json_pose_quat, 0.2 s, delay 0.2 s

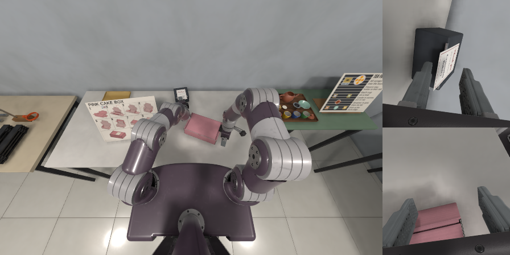R 361 -222 115, -11 -10 -99, -90 43 6, 86. L 690 83 104, 90 20 -38, 37 8 92, 40. Base. Head 0 60. Camera 10 -1 867, 50 0 -87, 0 -100 0
{"right": {"position": [0.361, -0.222, 0.115], "rotation": [0.073, 0.533, -0.843, 0.012], "gripper": 0.086}, "left": {"position": [0.690, 0.083, 0.104], "rotation": [0.348, 0.521, 0.647, 0.434], "gripper": 0.040}, "base": [0.000, 0.000, 0.000], "head": [0.000, 1.045]}

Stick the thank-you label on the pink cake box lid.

{"right": {"position": [0.360, -0.222, 0.115]}, "left": {"position": [0.709, 0.076, 0.093], "rotation": [0.356, 0.526, 0.640, 0.432]}}
